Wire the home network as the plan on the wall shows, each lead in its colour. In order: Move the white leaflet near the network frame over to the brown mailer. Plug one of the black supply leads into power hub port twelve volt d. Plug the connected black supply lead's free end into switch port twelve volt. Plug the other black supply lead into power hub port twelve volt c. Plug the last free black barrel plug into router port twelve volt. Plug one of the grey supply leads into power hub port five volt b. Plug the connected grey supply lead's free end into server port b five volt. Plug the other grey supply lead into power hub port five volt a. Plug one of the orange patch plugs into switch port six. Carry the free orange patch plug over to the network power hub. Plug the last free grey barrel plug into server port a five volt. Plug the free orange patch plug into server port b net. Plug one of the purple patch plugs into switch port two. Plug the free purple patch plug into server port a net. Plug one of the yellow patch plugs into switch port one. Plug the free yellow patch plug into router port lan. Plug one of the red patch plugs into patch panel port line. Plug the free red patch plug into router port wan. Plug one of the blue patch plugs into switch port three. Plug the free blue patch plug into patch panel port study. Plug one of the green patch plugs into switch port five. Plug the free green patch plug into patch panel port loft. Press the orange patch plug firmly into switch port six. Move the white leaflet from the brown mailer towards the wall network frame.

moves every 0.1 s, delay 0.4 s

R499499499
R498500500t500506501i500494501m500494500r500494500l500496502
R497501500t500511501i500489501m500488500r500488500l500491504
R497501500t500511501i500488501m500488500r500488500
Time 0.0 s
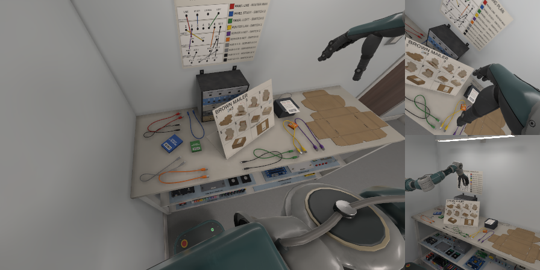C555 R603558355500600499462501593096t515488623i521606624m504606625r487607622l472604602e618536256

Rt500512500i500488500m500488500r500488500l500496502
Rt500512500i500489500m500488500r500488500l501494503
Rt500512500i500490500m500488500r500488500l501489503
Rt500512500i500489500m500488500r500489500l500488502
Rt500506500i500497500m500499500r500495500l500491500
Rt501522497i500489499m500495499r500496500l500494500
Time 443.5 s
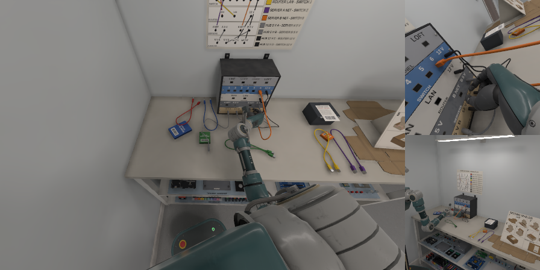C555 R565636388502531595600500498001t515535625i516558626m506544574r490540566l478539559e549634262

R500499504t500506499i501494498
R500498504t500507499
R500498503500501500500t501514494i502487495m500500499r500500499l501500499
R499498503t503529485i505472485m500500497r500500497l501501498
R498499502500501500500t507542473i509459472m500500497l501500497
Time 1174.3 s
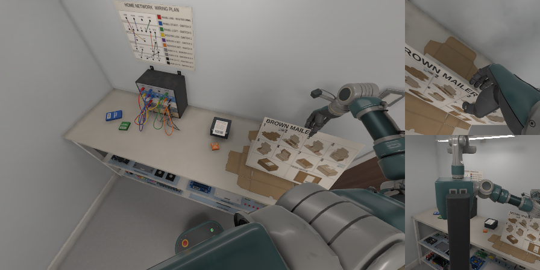C555 R621631347484590460534543584044t515517624i521576625m504576625r488577622l472579609e614579263

hold
Rt500505500i500495500m500495500r500495500l500496500
hold
Ri500495500m500495500r500495500l500496500
Rt500503500i500495500m500495500r500495500l500495500
Rt500503500i500495500m500495500r500495500
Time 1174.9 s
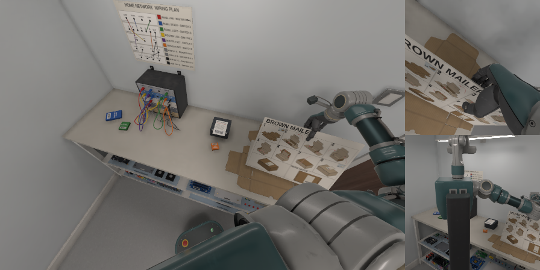C555 R620636345484590460534543584044t515518624i521576625m504576625r488577622l472579609e613582260

Rt500503500i500495500m500495500r500495500l500495500
Rt500504500i500495500m500495500r500495500l500495500
Rt500504500i500495500m500495500r500495500l500495500
Rt500504500i500494500m500495500r500495500l500494500
Rt499504500i500494500m500495500r500495500l501494500
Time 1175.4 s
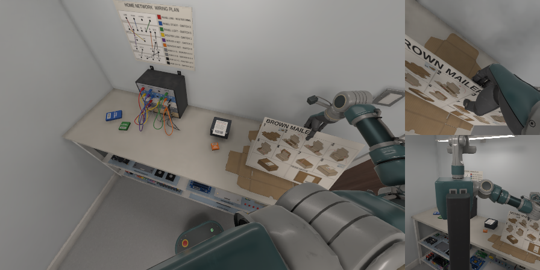C555 R620636345484590460534543584028t515524624i521567625m504567625r488568622l472571609e613582261

Rt499504500i500494500m500495500r500495500l501494500
Rt500504500i500499500m500494500r500495500l500494500
Rt500505500m500494499r500495500l500494500
Rt500505500m500499499r500495500l500494500
Rt500505500r500495500
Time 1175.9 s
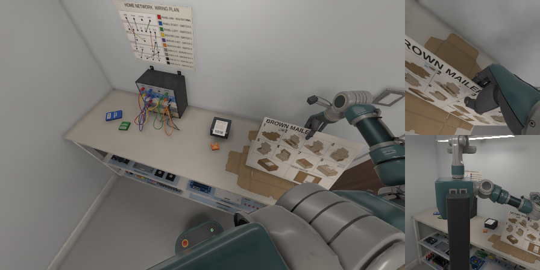C555 R620636345484590460534543584015t515530624i521559626m504559626r488560622l472562609e613582260

Rt500505500r500499500
Rt500505500
Rt500505498i500496499m500499500r500498499
Rt502518492i500489496m500496498
Rt504529485i499483493m500492497r501495498
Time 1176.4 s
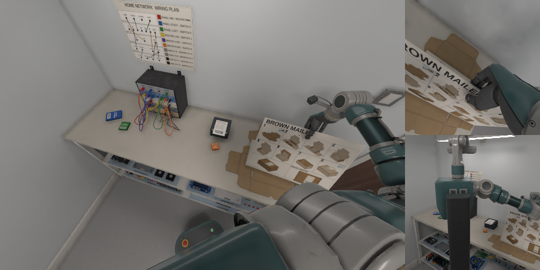C555 R620636345484590460534543584006t515537624i521559626m504556625r488553622l472553610e613582260

R498498497501500499500t505532483i499484493m500492496r501494497
R496495493503500498500t504530484l501498499
R495493488505500498500t504530484i499483492m501492496l501497499
R494491485506500498500
R494489484506500497500
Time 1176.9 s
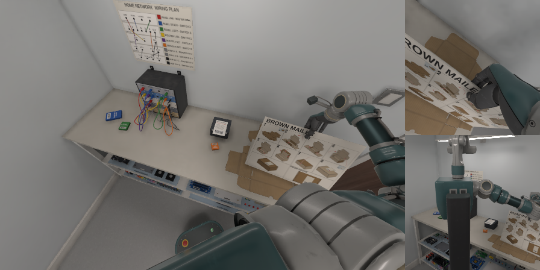C555 R620636345484590460533543584000t515542623i520554624m504554624r488554622l472554610e613582260

R493487483506501497500
R492485483506501497500
R492482482506500497500e497505476
R492479481506500497500
R492479480505500498500i502481491m500492496r500498499l500501500
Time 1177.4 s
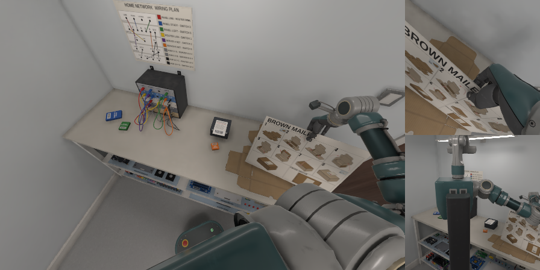C555 R618633339487594469535534588000t515543623i518555624m505554624r488552621l472552609e612586251

R491479478504500498500
R491478475503499499500
R490477472502499499500e491508480
R489477470e488514485
R489478470500499500500e489512486
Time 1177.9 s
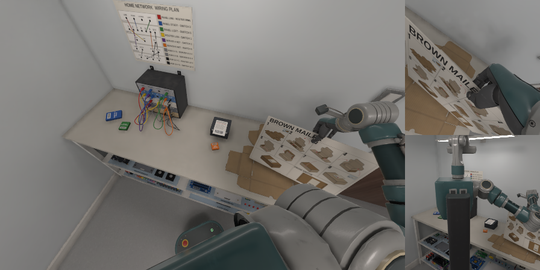C555 R614624330491597479537522590000t516543623i518555625m504553624r488550620l473551609e610590239

R489478470
R490477470499498500500t503529484r500499500l500499500
R490477470
R490479473
R491483478
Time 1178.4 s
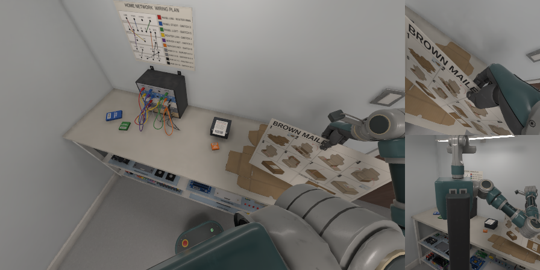C555 R610613316493598483536519592000t516543623i518555625m504553624r488551620l473552609e605595228

R494489486
hold
R498498500
Rt502529485l500501500
hold
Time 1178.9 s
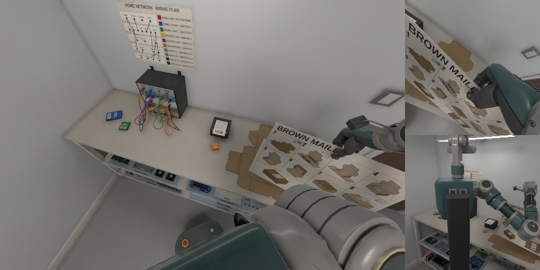C555 R606603303493598482534519592000t516543623i518555625m504553624r487551621l473551609e602596221

R499499500500499500500
hold
B502503500
B506507500
B510512500
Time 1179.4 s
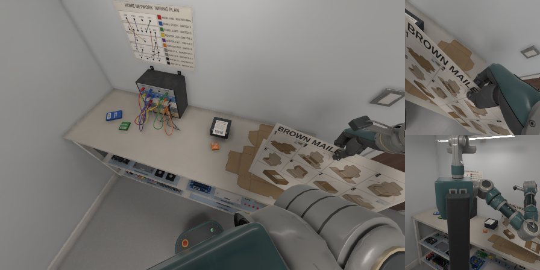C555 R605602302493598482534520592000t515543623i518555625m504553624r487551621l473552609e602596220

B514517500
B518522500
Rt501529484i501480490l500499500 B523527500
B526531500
B529535500
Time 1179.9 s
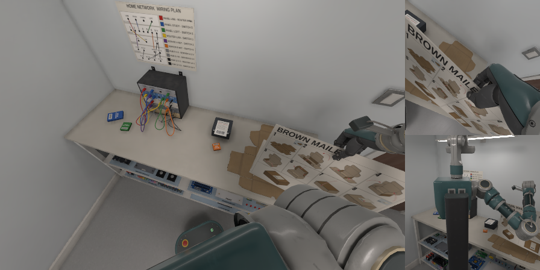C555 R605602302493598482533519592000t515543623i518555625m504553624r487551621l473552609e602596220

Ri499482491l500501500 B532539500
B536543500
B539546500
Ri500480491l500499500 B541549500
B543552500
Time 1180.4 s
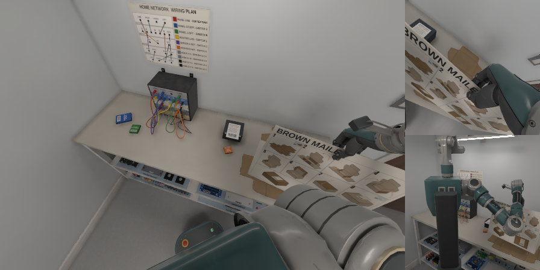C555 R605602302493598482533519592000t515542623i521555625m504554624r487552621l472551609e604596220

B545554500
Rt500529484i497483492l501501500 B547556500
B548558500
B549559500
Ri499481491r501497499l500499500 B550560500
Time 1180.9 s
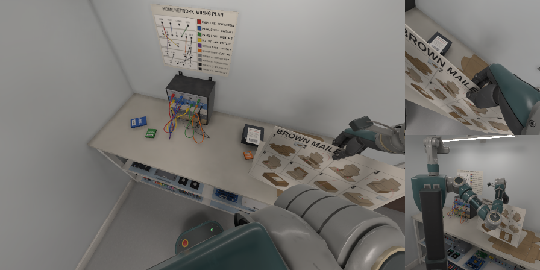C555 R605602302493598482533519592000t516542623i523554625m504554624r487552622l472552609e605596219

B550560500
B550560500
Ri497484492 B549559500
B549559500
B548557500
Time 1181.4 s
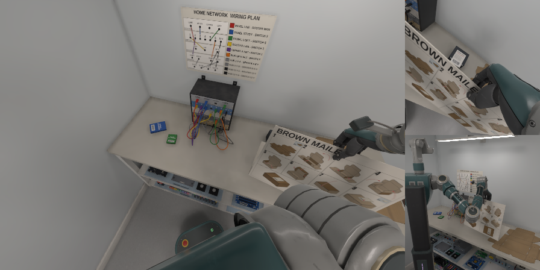C555 R606602302493598482533519592000t516542623i522555625m504554624r487552622l473552609e605596219

Rt500528485i498482492m500491495 B546556500
B544553500
Ri495484492 B542551500
Rt499531484i492489495m501493496 B540547500
Ri495486494r500495498l501499499 B537544500
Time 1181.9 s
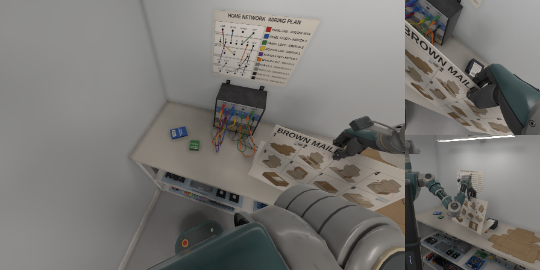C555 R606602302493598482533519592000t516543623i522555625m504554624r488552622l473551609e605596219

Rt503529485i500481492m502492496 B534541500
Ri499479490r500498499 B531537500
B527533500
B524528500
B520524500
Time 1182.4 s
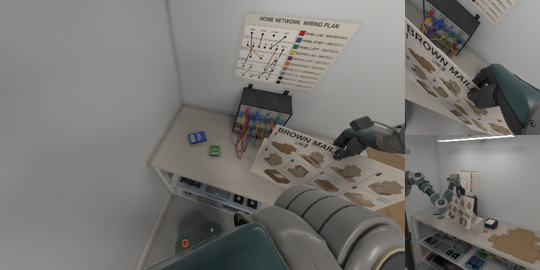C555 R606602302493598482533519592000t514543623i520556625m503554624r487551621l473551609e605596219

Ri497482491m500491495r501496498 B516519499
B512515500
B508510500
Ri495485493
hold
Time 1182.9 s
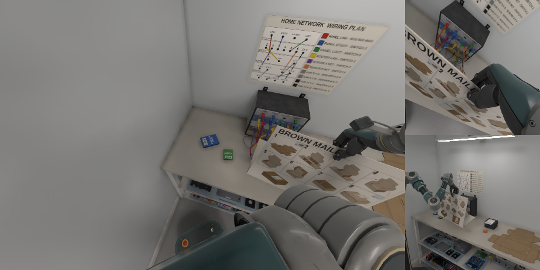C555 R606602302493598482533520592000t514542623i523554625m505554624r487553622l473552609e603596220

hold
Ri496483492m500492496
hold
R496498500
Rt502531483i491486493
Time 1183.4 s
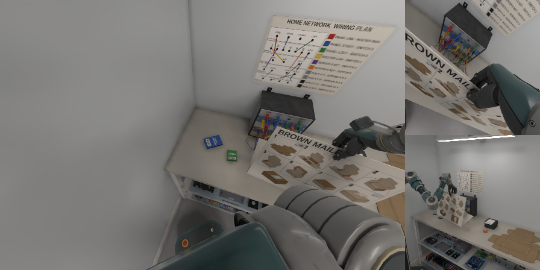C555 R606602302493598482533520592000t515542623i524554625m505553624r487552622l473552609e602596220

hold
Ri495484492l501498499
Rt504529485i502482492r501497499l499500500
Ri503480491r500499500l499500500
hold
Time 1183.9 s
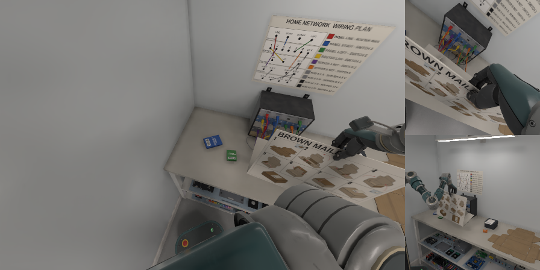C555 R606602302493598482533520592000t514542623i520554625m505553624r487553622l473552609e602596220

hold
Ri497482491r501496498
hold
hold
hold
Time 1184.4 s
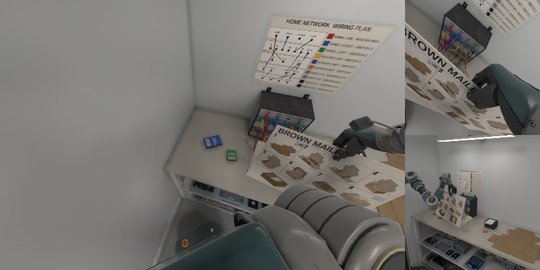C555 R606602302493598482533520592000t515542623i522554625m505553624r487552622l472552609e602596220

Rt501531484l501499500
hold
R500499500500495500500
R501499499500490500500i492483491l502498499
R503499498500486500500
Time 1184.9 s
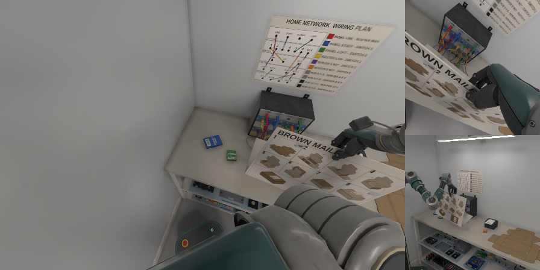C555 R606602302493598482533520592000t517541624i527552624m505553624r487552622l473552609e601596220

R504500498500483500500
R504506500500483500500i495481490l500501500
R502514502499486499500
R501523504499492499500
R500529506499497500500i500482491l498501500
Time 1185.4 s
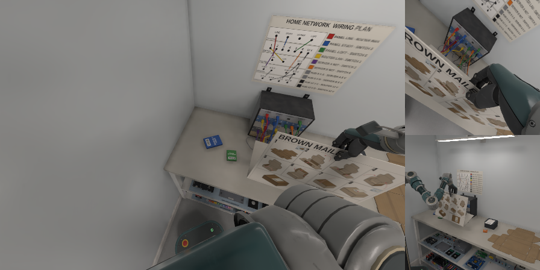C555 R607602301496598481519520596000t517541624i525553625m505553624r488552622l475551608e601596220

R500533507499500500500
R499533507498500500500
R500531509
R501528511498500500500
R502520516498501499500
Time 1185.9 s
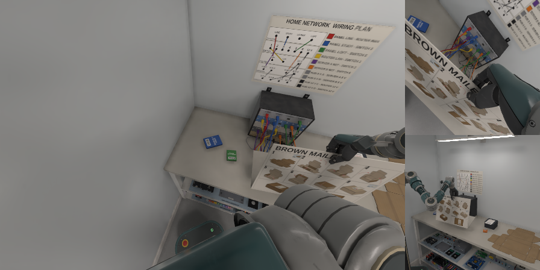C555 R609613303499598479503521598000t515542623i520554625m505553624r488551621l473553608e599597218

R503512520497501499500
R503507523497500500500
R503505523497500500500
R503504523498500500500
R504504523498500500500
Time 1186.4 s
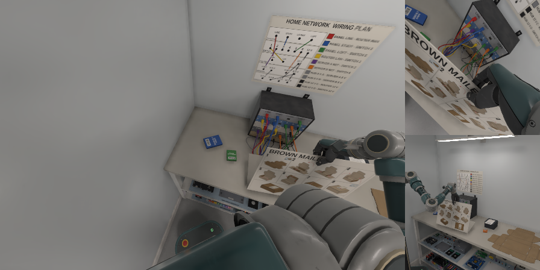C555 R610627309499597475504525597000t515542623i520554625m505553624r488551621l472553608e598600220

R504504522497500500500
R504504522497500499500
R503503520498500499500
R502502519498500499500
R502502518
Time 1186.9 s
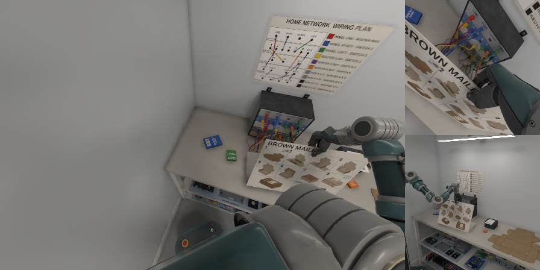C555 R612630320498595470503530595000t515542623i520554625m505553624r488552622l472553608e604598232

R503502518498501500500
R503502518498501500500
R503502518498500500500
R503502518498500499500
R503502518498500499500
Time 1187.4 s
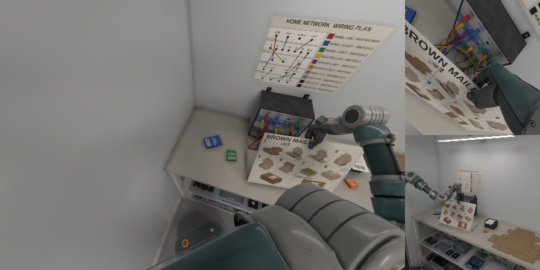C555 R615633330499594466503534594000t515542623i520554625m505553624r487552622l472553608e608595243

R502503517497500500500
R501505515497500500500
R501507511497500500500
R501508507
R501508503
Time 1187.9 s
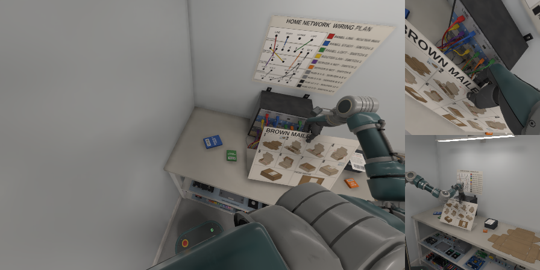C555 R617634339499592461503539592000t514542623i520554624m505553624r487553622l472554609e610591254

R501508499499501500500
hold
hold
hold
hold
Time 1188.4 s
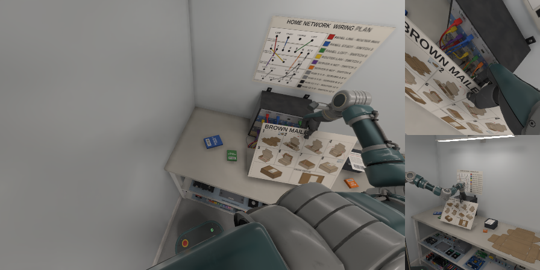C555 R618635344499591458503542591000t515541623i520553624m505553624r488552622l472553609e612588262

hold
hold
R500501498
R500496498
R500492498
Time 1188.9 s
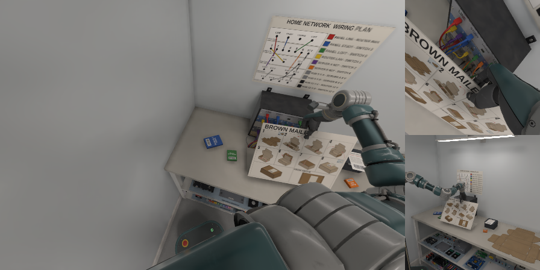C555 R618635344498591458503542591000t515541623i520553624m505553624r488552622l472553608e612588262

R499489498
R497489498t505530484m500493496l501499500
R497491498
R498494499
hold
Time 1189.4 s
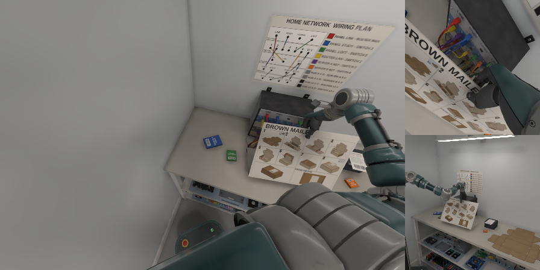C555 R618633343498590457503543590000t515542623i520554624m505553624r487552622l472554609e611587261

R499498500
hold
hold
hold
R499496497504496499500
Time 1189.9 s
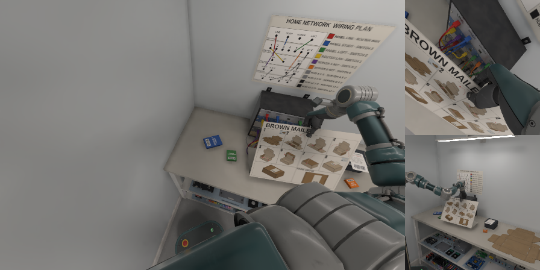C555 R617630343498590457503543590000t515542623i520554625m504553624r487552622l473553609e611587261

R499495494507493499500
R499497492509491499500e498508483
R500500493509491500500
R501505495506494500500
R500509498
R499510500
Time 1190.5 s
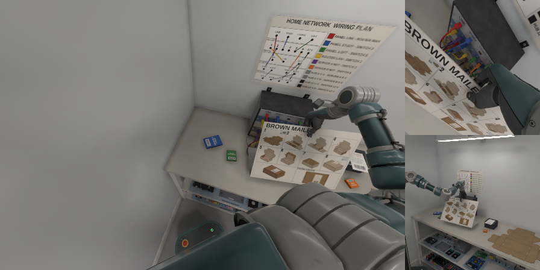C555 R617629342501592461499539592000t515542623i520554625m504553624r487552622l473553609e611588258

R499508500
R499504500t504529485l499499500
hold
hold
R500495499502498500500l501498499
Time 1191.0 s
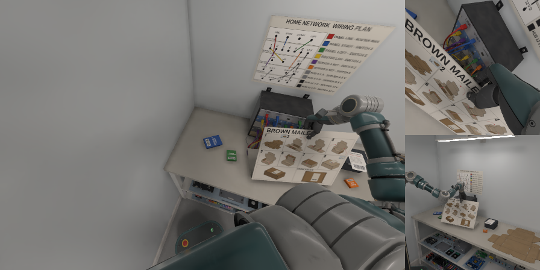C555 R618633341504595469491531595000t515542623i520555625m504553624r487552622l473553609e610592253

R500491499503496500500
R501492501505494499500
R502496504506494499500
R502503504504496499500
R501508503502498500500
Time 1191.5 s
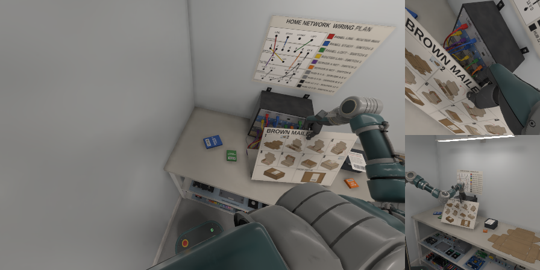C555 R618633341504596471489529595000t515542623i520555625m504553624r487552622l472553609e609592253

R500507501
hold
hold
R499502500t503522490i500485494m500495498r500498499
Rt501508497i500495498m500498499r500499500l500499500
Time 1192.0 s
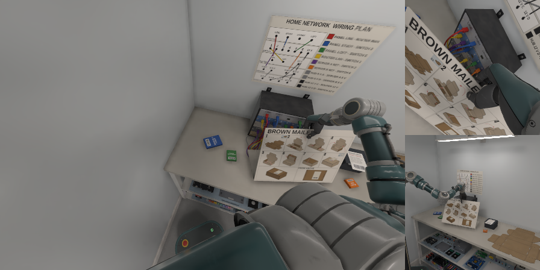C555 R619634343506597477482524595000t515542623i520555625m504553624r488552622l472553609e609593252

R499501500t500499500i499500500m500501500r500501500l500501500
Ri499501500r500502500l500502500
Rt500499500i499502500m500502500r500502500l500503500
Rt500499500i500503500m500503500r500503500l500503500
Rt500495500i500506500m500506500r500507500l500507500
Rt499487499i500511500m500512500r500512500l500513500
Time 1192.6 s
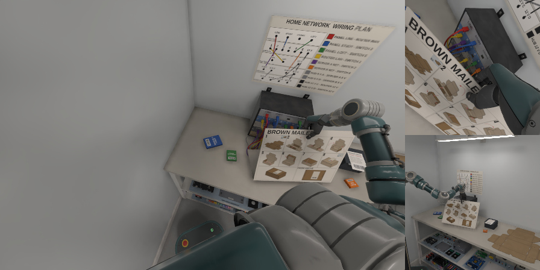C555 R620634343506597477482524595000t516540624i521556625m504554625r487552622l472553609e609594252

Rt499485499i500511500m500512501
Rt499487499i501507500r500510500l500510500
Rt499492500
hold
Rt500495500i500504500m500505500r500505500l500505500
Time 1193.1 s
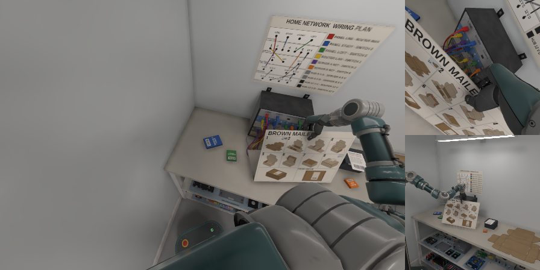C555 R619634343506597477482524595016t516531624i520563625m504562624r487561622l472562609e609594252

R499499496t500498500i500505500m500506500r500505500l500506500
R500497494t500501501
R499490497t500503501
R498481501t500500501i500503500m500503500r500503500l500503500
R497473505
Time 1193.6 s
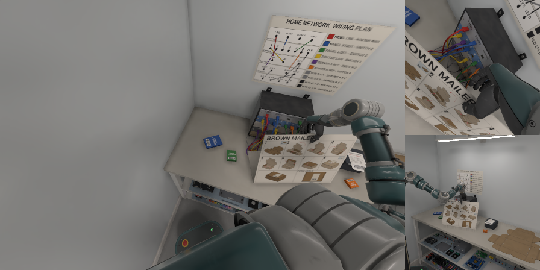C555 R619634343506597477482524596040t515516624i521571625m504571625r487572622l472573609e609594252

R497469504i500503500r500503500
R499467497t500494500i500507500m500507500r500507500l500507500
R500469488t500488500i500512500m500512500r500512500l500512499
R497472478t500489500i500511500m500511500r500511500l500510499
R493474470
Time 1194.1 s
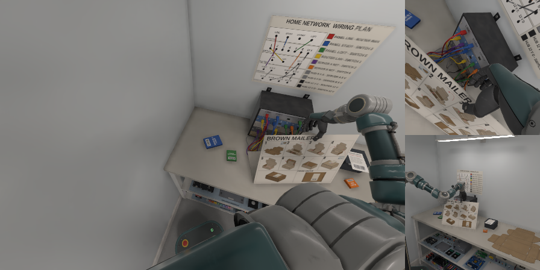C555 R619628343506597477482524596046t515516625i521577625m504577625r487577622l472580609e609592253

R490477464
R488478462m500501500e497505477
R487480461
R487480461
R487480461e499497473
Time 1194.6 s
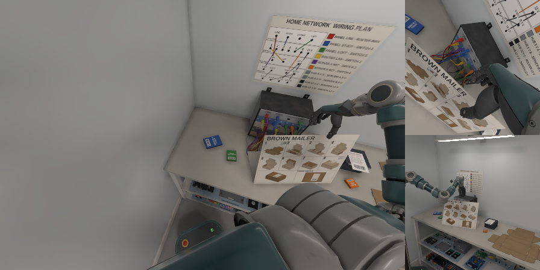C555 R618613336507597477482523596071t514504625i521590625m504590625r487590622l472593608e610591250

R487480462e500493472
R489483468e499495479
R491488476
R494494487
hold
